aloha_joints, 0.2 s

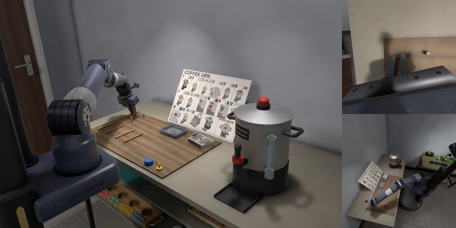R joints -41 86 22 -11 54 30, 645 459 813, 34 9 -94, 27 -96 1, 11. Torso joints 541. Base. Camera -332 -892 1460, 64 67 -38, 71 -70 -6
[-0.711, 1.492, 0.388, -0.191, 0.949, 0.524, 0.10, 0.541, 0.000, 0.000, 0.000]

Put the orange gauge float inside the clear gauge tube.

[-0.708, 1.468, 0.419, -0.190, 0.941, 0.523, 0.08, 0.541, 0.000, 0.000, 0.000]
